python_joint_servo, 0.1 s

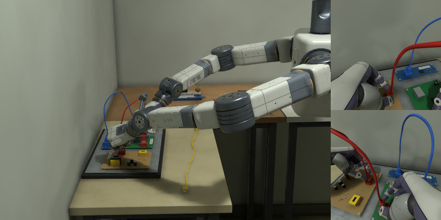R joints 79 23 -96 76 70 -26 69, 666 56 65, -9 64 -76, 99 13 -1, 4, tips 15 33 125, 16 60 126, 6 45 64, -10 42 57, -22 41 52. L joints 77 41 -93 73 86 -23 51, 727 157 66, 8 -63 -77, -99 -11 -2, 4, tips 15 -34 124, 16 -61 126, 6 -45 65, -10 -43 57, -21 -41 52. Torso joints 691. Base. Camera 332 1670 678, 15 -94 -30, -99 -15 -3
right.servo_j([1.370, 0.394, -1.668, 1.327, 1.225, -0.461, 1.212])
right.gripper.move(0.004)
right.move_thumb(0.015, 0.033, 0.125)
right.move_index(0.016, 0.060, 0.126)
right.move_middle(0.006, 0.045, 0.064)
right.move_ring(-0.010, 0.042, 0.057)
right.move_little(-0.022, 0.041, 0.052)
left.servo_j([1.350, 0.712, -1.623, 1.267, 1.499, -0.408, 0.889])
left.gripper.move(0.004)
left.move_thumb(0.015, -0.034, 0.124)
left.move_index(0.016, -0.061, 0.126)
left.move_middle(0.006, -0.045, 0.065)
left.move_ring(-0.010, -0.043, 0.057)
left.move_little(-0.021, -0.041, 0.052)
torso.move(0.691)
base.move(0.000, 0.000, 0.000)

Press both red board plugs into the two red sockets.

right.servo_j([1.364, 0.389, -1.670, 1.318, 1.215, -0.462, 1.218])
right.gripper.move(0.000)
right.move_thumb(0.015, 0.041, 0.122)
right.move_index(0.016, 0.051, 0.123)
left.servo_j([1.345, 0.704, -1.627, 1.258, 1.485, -0.404, 0.902])
left.gripper.move(0.000)
left.move_thumb(0.016, -0.039, 0.123)
left.move_index(0.017, -0.055, 0.124)
left.move_ring(-0.010, -0.042, 0.057)
